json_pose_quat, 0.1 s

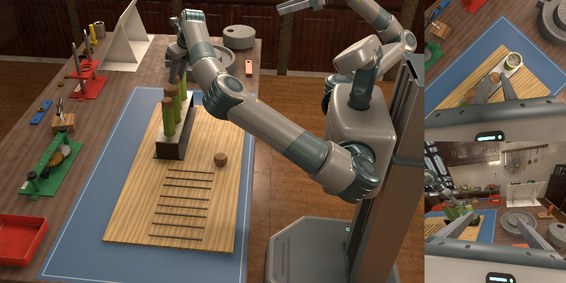R 310 -539 356, 94 14 -31, 6 -97 -25, 128. L 666 -167 220, 30 -20 -93, -56 -83 -1, 30. Base. Camera 335 1169 996, 12 -78 -61, -99 -14 0
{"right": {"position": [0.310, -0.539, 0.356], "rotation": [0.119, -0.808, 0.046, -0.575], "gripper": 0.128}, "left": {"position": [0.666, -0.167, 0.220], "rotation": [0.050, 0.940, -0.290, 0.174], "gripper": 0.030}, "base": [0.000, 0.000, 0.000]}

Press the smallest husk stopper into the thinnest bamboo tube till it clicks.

{"left": {"position": [0.666, -0.167, 0.222], "gripper": 0.043}}
